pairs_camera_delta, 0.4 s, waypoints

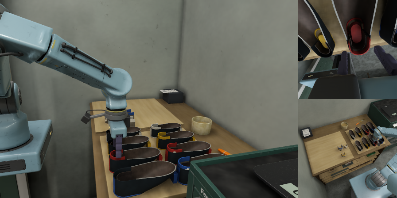R -107 143 656, -5 96 26, 27 26 -93, 60. Camera 416, 3 -96 -28

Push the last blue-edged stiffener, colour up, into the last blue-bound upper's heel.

position x=+0 y=-23 z=+18 grip=+3
